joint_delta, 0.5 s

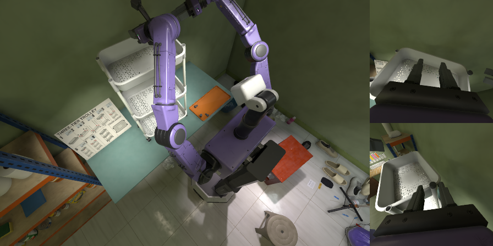R joints 138 25 66 39 7 -84 165, 632 -143 766, 47 79 -40, 86 -51 0, 38. L joints 153 11 73 49 74 92 10, 585 96 836, 89 0 -45, 0 -100 0, 42. Torso joints 826. Base. Camera 10 379 1259, 33 -29 -90, -70 -72 -2

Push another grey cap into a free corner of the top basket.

R499499500498500500500500 L570584557787456564667500 B500500500
